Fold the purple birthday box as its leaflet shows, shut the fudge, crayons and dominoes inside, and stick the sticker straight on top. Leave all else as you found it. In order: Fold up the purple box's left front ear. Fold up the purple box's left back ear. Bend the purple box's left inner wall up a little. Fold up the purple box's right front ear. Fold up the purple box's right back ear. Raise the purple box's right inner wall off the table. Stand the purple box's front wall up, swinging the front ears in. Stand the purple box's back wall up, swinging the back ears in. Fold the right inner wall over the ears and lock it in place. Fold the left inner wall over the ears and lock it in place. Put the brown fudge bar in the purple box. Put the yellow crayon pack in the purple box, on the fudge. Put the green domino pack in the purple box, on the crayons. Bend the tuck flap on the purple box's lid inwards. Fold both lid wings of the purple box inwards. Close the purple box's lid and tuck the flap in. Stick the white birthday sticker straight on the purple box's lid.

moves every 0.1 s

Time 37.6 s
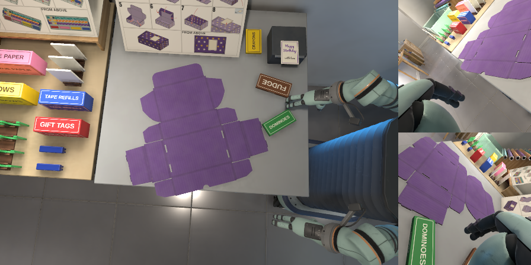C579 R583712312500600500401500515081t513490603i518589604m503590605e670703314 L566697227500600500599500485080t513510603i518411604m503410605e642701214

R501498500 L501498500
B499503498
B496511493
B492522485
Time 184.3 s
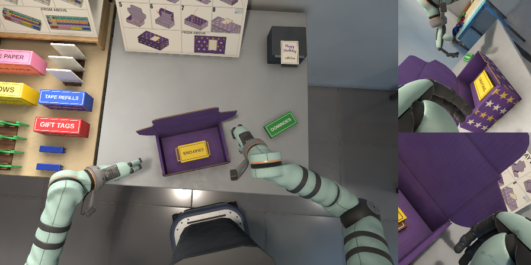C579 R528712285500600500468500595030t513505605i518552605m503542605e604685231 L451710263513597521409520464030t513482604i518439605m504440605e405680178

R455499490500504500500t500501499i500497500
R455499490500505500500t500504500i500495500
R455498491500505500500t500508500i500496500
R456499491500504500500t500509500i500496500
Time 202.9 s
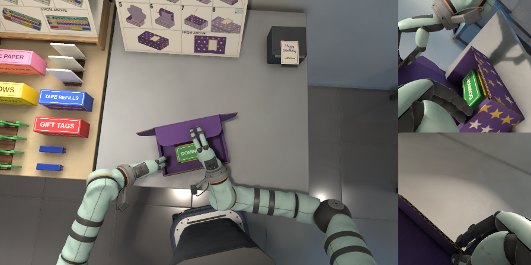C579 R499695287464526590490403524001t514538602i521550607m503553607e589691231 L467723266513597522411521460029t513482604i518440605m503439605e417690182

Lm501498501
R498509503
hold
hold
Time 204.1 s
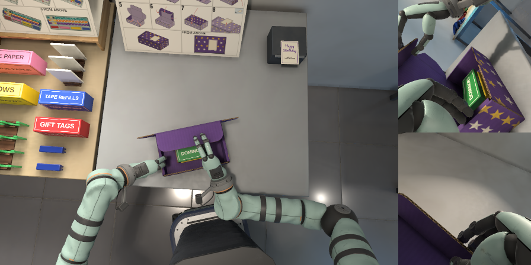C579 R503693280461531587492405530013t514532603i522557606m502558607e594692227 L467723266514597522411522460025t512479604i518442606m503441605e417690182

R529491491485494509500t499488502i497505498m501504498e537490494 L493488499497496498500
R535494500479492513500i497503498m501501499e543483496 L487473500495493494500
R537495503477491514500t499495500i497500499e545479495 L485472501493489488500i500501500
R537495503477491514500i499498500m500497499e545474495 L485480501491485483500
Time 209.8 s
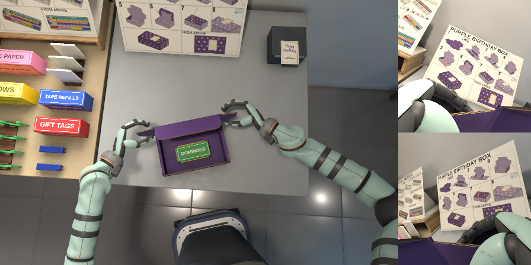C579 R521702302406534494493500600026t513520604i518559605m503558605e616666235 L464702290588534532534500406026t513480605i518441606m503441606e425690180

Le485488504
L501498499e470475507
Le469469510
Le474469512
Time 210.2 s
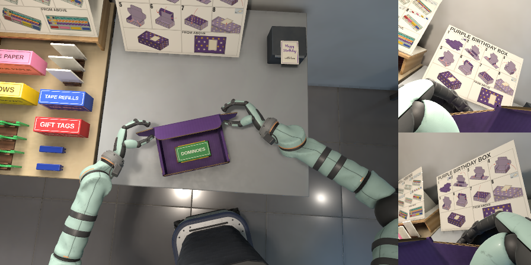C579 R521702302406534494493500600026t513520604i518559605m503558605e616666235 L464702290588534532534500406026t513480605i518441606m503441606e415681183

Le480471512
Le486477511
L500498499e491483509
Le495488507
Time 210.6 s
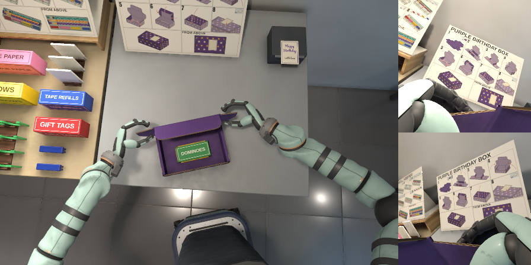C579 R521702302406534494493500600026t513520604i518559605m503558605e616666235 L464702290588534532535500406026t513480605i518441606m503441606e408670187

Rt500504500i500496500m500496500 L501498499500500500500t500495500i500507500m500505500
R499498499500501500500 L501498498500498500500m500506500
R499498498500502500500t500504500i500496500m500496500 L502498498500497500500t500495500i500508499m500506500
R499498498500503500500t500504500i500496500m500496500 L502498499500498500500t500495500i500508499m500506500
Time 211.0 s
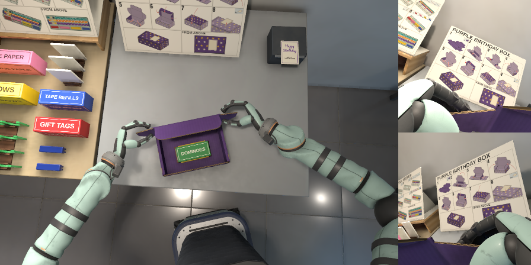C579 R521702302406534495495500600019t513523604i518555605m503554605e616666234 L464702290587534535537500407015t513475605i518448606m503446606e406667189

R499499499500503500500i500496500m500496500 L502499499500498500500t500495500i500507500m500506500
R498498498500503500500t500503500i500496500m500496500 L502498499500497500500t500495500i500505500m500506500
R498498497501507500500t500504500i500495500m500496500 L503497499500493500500t500495500i500506500m500506500e497487508
R499499496501515500500t500504500i500495500m500496500e497524484 L504497497500485500500t500495500m500506500
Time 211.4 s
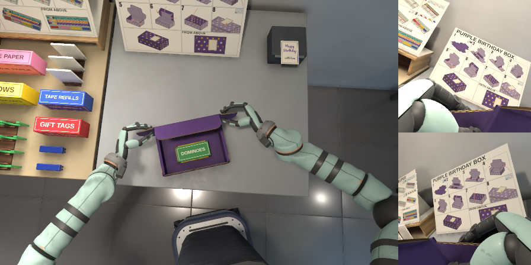C579 R520702302406535502502500600010t513527604i518550605m503550605e616669233 L465702290585534540543500410003t513470605i518455606m503454606e405663191

R499499494500522500500t500504500i500495500m500496500e491537475 L503498495500478500500t500494500
R499498493500525500500t500504500i500495500m500496500e482544469 L503499494500476501500t501492497i499506498m501503498
R499498493501525500500t500504500i500495500m500499500e471547465 L504499494500475501500t503481492i499512495m501506496
R499499493501525500500t500502499e462544465 L505499495500475500500t504473486i498518491m501509494
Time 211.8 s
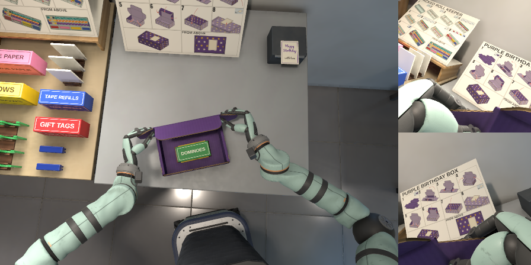C579 R520702301413535534536500593003t513530605i518545606m503547606e609686220 L465702289565534567572500430000t512469605i518458605m504456606e406659196

R497499494500526501500t501512496i499493497m500496498e452541463 L505499495500475500500i498516491
R497499494500526501500t503522490i498487493m501493496e444535464 L506499496500475500500
R497499494501526500500t504526487i498486492m501492496e443525469 L506499497500474500500
R497499494501527500500e443515476 L507499497500474500500
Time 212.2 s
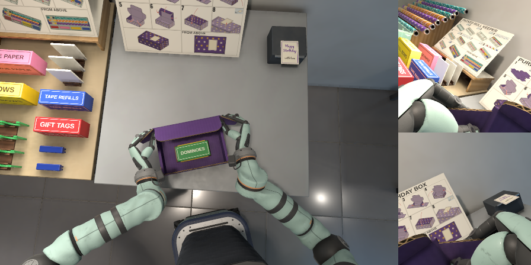C579 R520702299431534564568500573000t512532604i516542604m504546605e588700205 L466702288536535587592500462000t512467604i518458605m504455606e415666201

R497499495500523500500t505525488i500486493m500491496 L506499498500478500500
R498499497500512500500 L504499499501488500500
hold
Rt503519492i498490495m500492496
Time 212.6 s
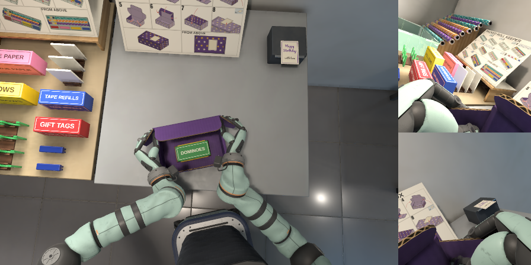C579 R519702298445535576582501558000t512533603i518543604m503546605e575702201 L467702287518534592598500481000t512467604i518458605m504455606e423669206

Ri498489495
R501499500500497500500t502512496i499493497m501495498 L500499500500503500500t503485494i499510496m500506497
R503499502500489500500t501502499i501498499m501499499 L498499502500511500500t500497499i500502499m500501499
R504499503500482500500t501500500i502500500m500501500 L496498503500518500500t500501500i499499500m500499500
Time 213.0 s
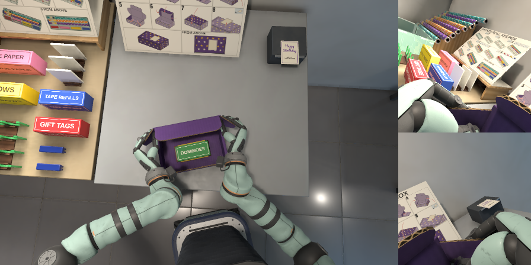C579 R519702299440535572577500564000t512532604i517544605m503546605e580702202 L466702288525534590596500473000t512468604i519457605m504455606e420669204

R505499503500480500500t500499500i501501500m500502500e543490517 L495498502500521500500t500501500i499499500m500499500e474486487
R506499502500479500500t500499500i501502500m500502500e546485520 L494499502500521500500t500502500i500498500m500498500e475484487
R508499502500479500500t500498500i501502500m500502500e546480521 L494499500500521500500t500502500i500498500m500498500e478485486
R509498501500479501500t500493500i501509500m500507500e544476522 L492498498501521500500t500507500i500489500m500492500e479485485
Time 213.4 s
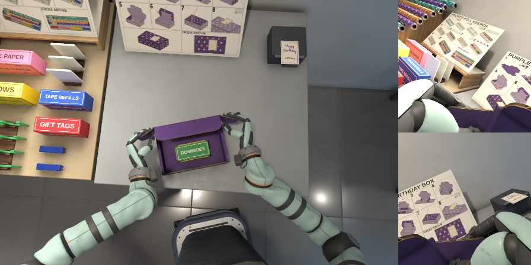C579 R521702300421535550554500584005t512530604i518546605m503549605e599696210 L465702288552535578583500444004t512471604i519455605m504452606e409662198

R510498500500480501500t501492500i500509500m500507500e541472521 L491497497501521499500t500508500m500492499
R511498500500484500500t501495500 L490498496500518499500t500505500i499492500
R511498499500490500500i499504501 L490498494500511500500
R511498497 L490498493
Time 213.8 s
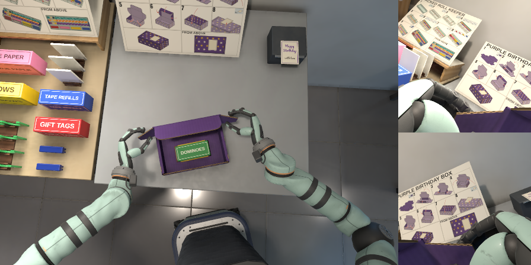C579 R525702299411534531533500594019t513524604i518555605m503556605e613686216 L461702286570534563567500426019t512477604i518445605m504444605e403658192

R511498497 L491498493500501500500
R509498497 L493498494500501500500
hold
hold
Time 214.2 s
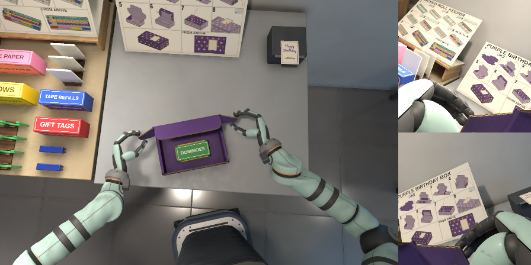C579 R528702298411534530532500595020t513523604i517556606m503556605e616685215 L458702284571534562566500425020t512477604i517445605m504444605e401657189

hold
R500499500500498500500t500504501i500494500m500495500 L501499500500501500500t500496500i500504500m500504500
R500498501500496500500 L501499500500502500500t500495500i500505500m500505500
R500498501500496500500t500505500i500493500m500494500 L500498500500503500500i500505500
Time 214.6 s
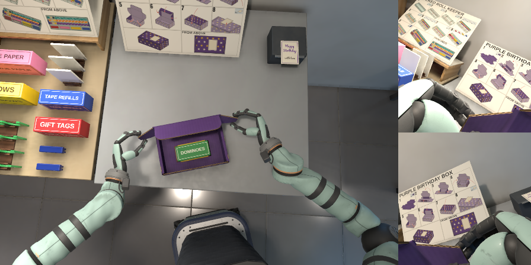C579 R528702299410534528530500595014t513526605i517552606m503552606e617684216 L459702285572534561565499424014t512474604i517448605m504447605e401657189

R500498500500497500500t500506500i500493500m500494500 L500498501500503500500t500496500i500505500m500505500
R500499500500497500500t500506500i500493500m500494500 L501498501501503500500t500496500i500505500m500505500
R499498501500496500500t500506500i500493499m500494500 L501498500501503500500t500496500i500506500m500505500
R499498501500496500500t500506500m500494500 L500498500500503500500t500496500i500506500m500505500
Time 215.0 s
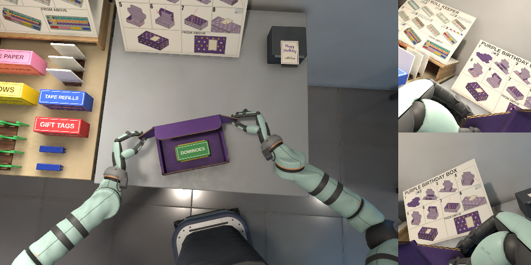C579 R528702299409534523525500597001t513531605i518545606m503546606e618681219 L459702285575534557561500421004t512470604i518453606m504453605e401657189

R499499499t500505498i500495498m500498498 L501498500500501500500t500496500m500505500
R497499493501507500500t501510496i499493498m501498498 L505498495500492500500t500498500m500503500
R495499487501516500500t502515493i499490496m501497497e480532474 L509499490500484500500t501495498i500505498m500501499
R494499484500519500500 L512499488500482501500t502490496i499508497m500502498
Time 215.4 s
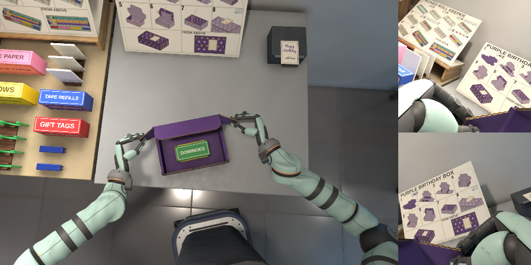C579 R527702297412535532534500594000t513534604i518544606m504545605e614687214 L460702284568534565569500428000t512468605i518456606m504455606e402657190

R492499484500519500500t501513495m500495498 L514499489500483500500t502487495i499510496m500504497
R490499486500516500500t502512496 L516499492500485500500
R488499488500514501500i499488495 L517500494500487500500t502489496i499511495
R487499490500511501500 L517500496500490500500
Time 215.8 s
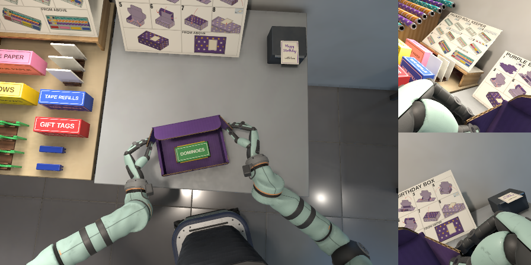C579 R524702292422535552556500583000t513533605i518544606m503544605e600699202 L465702281551534579584500446000t513467604i518456606m503456605e407664194

R486499492501508500500t501514495i499489496m500498499e473510490 L517499498500492500500m500503499
R484498494501506500500e476507495 L517499500500494500500
R485498495500505500500e478505496 L517499501500496500500
R489498497 L513500501
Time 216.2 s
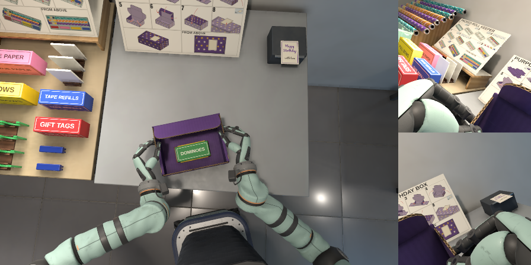C579 R519702290429535561565499576002t516531605i520546607m503545605e590703198 L470702280542534584590500456003t515470605i517453606m503454605e413668197

L509500501t498486495m501504498
Rt497517493i497486494
hold
R497499498 L506500499
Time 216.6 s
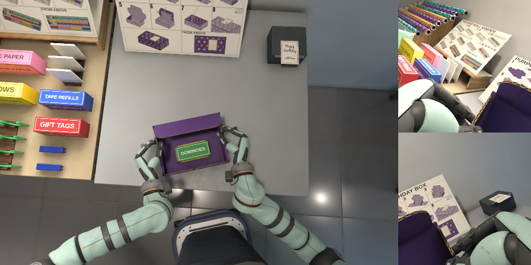C579 R518702290430535562566499575004t515530605i520548607m503546605e589703198 L471702280541534585590500457005t515470605i517452607m503453605e414669198

R498503493 L507503494500501500500t496486495
R499507487500497501500 L508507488500500500500
R500509485 L509510486
R499511487 L509511487
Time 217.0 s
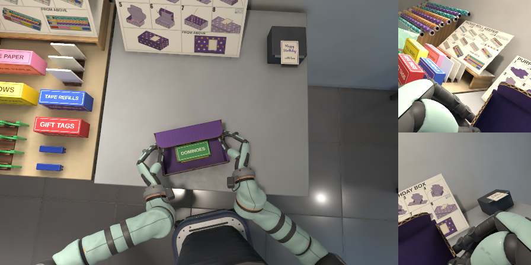C579 R520705285429534562565500576004t513530605i520549607m503546606e590704194 L472704276539534586591501458005t512470605i517452607m504453606e415671196

R499512488 L508513488
R499514488 L507515489
R498515490e498503485 L507516490
R498515491e496503486 L506516491
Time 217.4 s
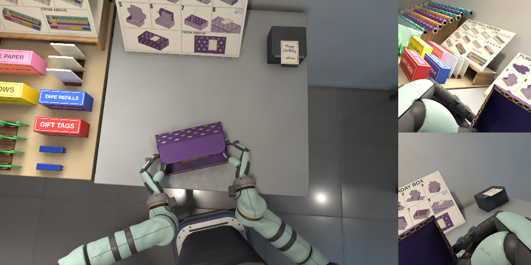C579 R521710280429533562565499576005t512530605i520549607m503545605e591705187 L473710271539533586591501458005t511470605i517451607m504453605e416675193

R498516492t503516495i497482494m501497499 L506516492t502485494m500505498
R498517493 L506517494
R498517494 L505518495
R499515495t503517494i494482493m500498498 L504516496e504504499
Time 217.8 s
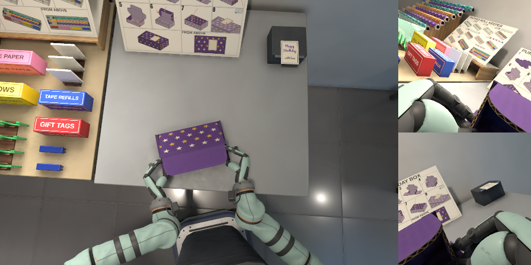C579 R521717277428533561565500576004t513529606i523548607m504543605e590705182 L474717268539534586591501458005t511470604i517451607m504454605e418679190

R499509497 L503509497
R499502499t501508497i497494497m500497499
Rt502504499i499496498m500498500 L502500499
hold
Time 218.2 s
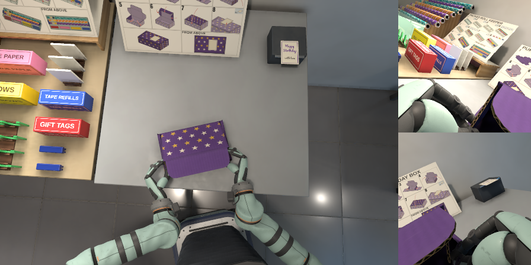C579 R520720277428534560564500577000t511537603i518541605m504543604e590705182 L475720267540534585590501457003t511469604i517453606m504454605e419680191

hold
R501499500t502499500i500501500m500504500 Lt503486495m500503499
Rt501488501i500512501m500509500
Rt501481501i500517501m500518501
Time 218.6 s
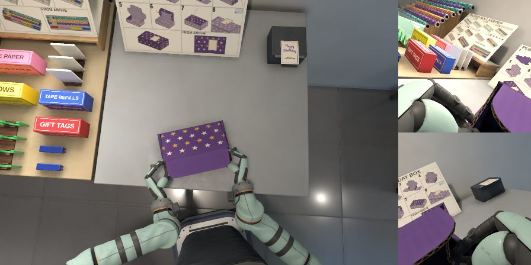C579 R520720277428534560564500577000t512534604i519544605m504546604e590705182 L475720267540534585590500457003t511469604i517453606m503454605e419680191

R501498498t501482501i499519500m500516501
R503497490i499517499
R508497482i499512499
R520495482i499507499e514498477
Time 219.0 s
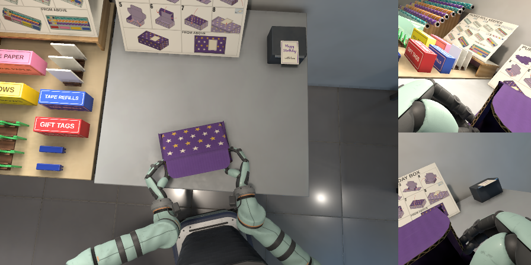C579 R522720273428534560564500577035t513517605i518566605m504562605e592705178 L475720267540534585590500457002t512469604i517454606m503455605e419680191

R531492487500499499500i499501500e517496474
R537486496501497495500i500496501e527493486
R537478505502494491500i501495501e541488507
R525469512503490484500i501496500e548483533
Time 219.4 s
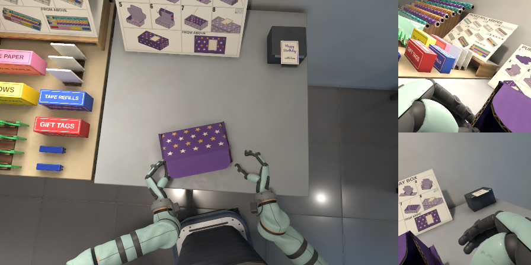C579 R537714270428539557560494580035t513516605i517565605m504562605e605702173 L475720267540534585590500457002t512469604i517454606m503455605e419680191

R511461516504485477500
R501460516504483474500i500499500
R494463512504484474500
R483471505503484474500e513472554
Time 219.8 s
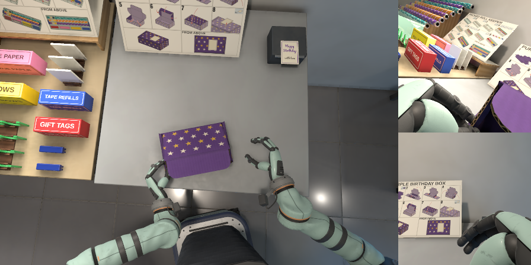C579 R539699277435563543533471590034t513516605i518563605m504562605e621690197 L475720267540534585590500457002t512469604i517454606m503455605e419680191

R474479499503483474500e500475552
R469483496504483474500e490480549
R466485494503483475500e481484547 Lt503487496m500501500
R462490492503484476500e470488542 Lt503486495i500514494
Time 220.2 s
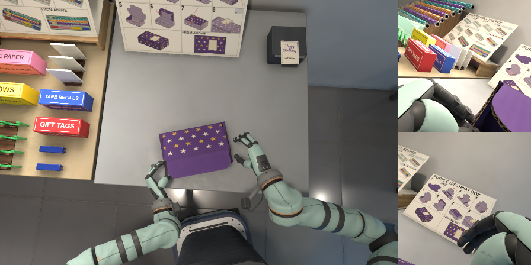C579 R526692276455583533495461592034t513516605i518563605m504562605e617682219 L475720267540534585590500457002t512469604i517454606m503455605e419680191

R458495489503485477500e461493536 Lm500502499
R456501485502488481500e456499527 Lt502488496i499512495m500501499
R455507482502491486500e454504518 Lt500486495i496512495m500503498
R454509482502491487500 Li496512495
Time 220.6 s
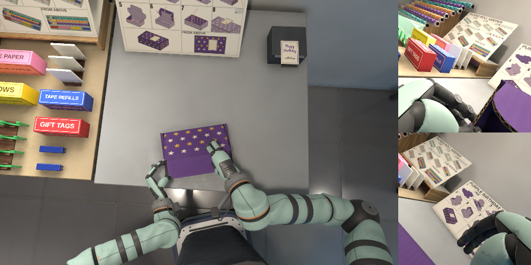C579 R508693270476592531467462586034t513516605i518563605m504562605e598681231 L475720267541534585590500457001t514470604i519455606m503457604e419680191

R458509483501492488500 Lt501486495
R475505489501495493500
hold
R500498499
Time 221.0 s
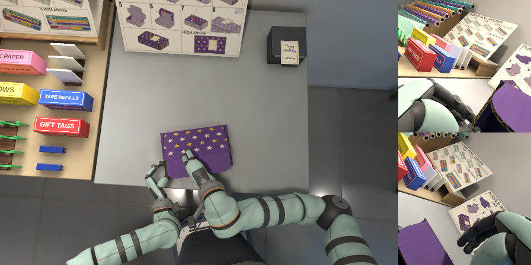C579 R496696265485594531455466583034t513516605i518563605m504562605e586682233 L475720267541534585590500457000t513469604i519455606m503458603e419680191

Lt501488496i498511495
R501499500499501501500 Lt501492498i498509497m500498501
R501504499499505501500 Lt500493498i499508497
R500509499500508501500 Lt501492498i500510497
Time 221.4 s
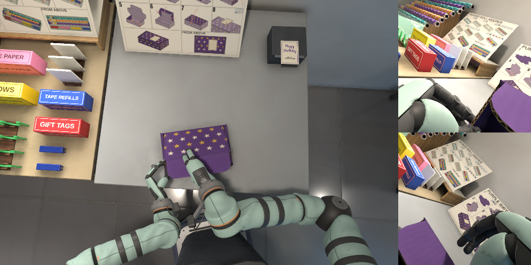C579 R496697265485594530459466585034t513516605i518563605m504562605e585683232 L475720267541534585590500457001t513469604i517454606m503457604e419680191

R500509500500506500500 Lt501490497i500510496
R501507500e500500500 Lt500491497
R501504500 Lt500493498i498507497
hold
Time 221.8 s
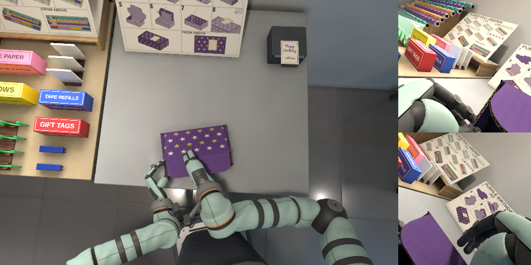C579 R496701266486594531463466587034t513516605i518563605m504562605e584685231 L475720267541534585590500457001t513470605i519455606m503457604e419680191

hold
hold
Rt500500499 Lt500497499i500504499
L500500499t501500500i501500500
Lt500501500i500499500m500499500
